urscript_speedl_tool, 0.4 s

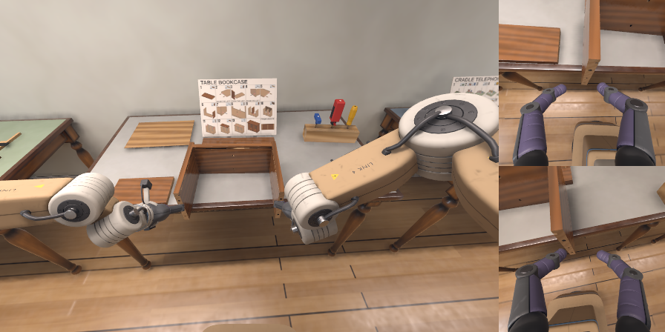R 138 518 354, 5 74 67, 98 8 -16, 47, tips 0 -32 146, 0 32 147. L -249 519 344, 2 76 65, 99 -10 9, 48, tips 0 32 146, 0 -33 147. Base. Head 0 44. Camera 660, 0 70 72, 100 0 0

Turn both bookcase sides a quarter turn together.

speedl(in_tool([-0.006, -0.067, 0.046, 0.15, 0.09, -0.39]), a=5) # right
rq_move(159) # right
set_thumb([0.000, 0.000, 0.000]) # right
set_index([0.000, 0.000, 0.000]) # right
speedl(in_tool([0.009, 0.032, 0.057, 0.05, 0.15, 0.25]), a=5) # left
rq_move(157) # left
set_thumb([0.000, 0.000, 0.000]) # left
set_index([0.000, 0.000, 0.000]) # left
set_base([0.000, 0.000, 0.000])
set_head([0.00, 0.00])
